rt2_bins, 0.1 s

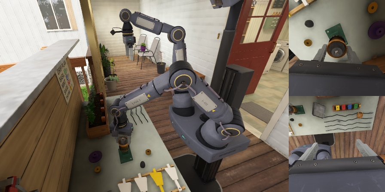R 392 -335 484, 0 0 -100, 0 -100 0, 110. L 534 14 114, 0 0 -100, 87 -50 -1, 56. Base. Camera 568 536 690, -26 -83 -50, -95 31 -3

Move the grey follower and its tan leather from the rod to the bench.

0 128 128 128 128 128 128 0 128 128 137 128 128 128 140 128 128 128
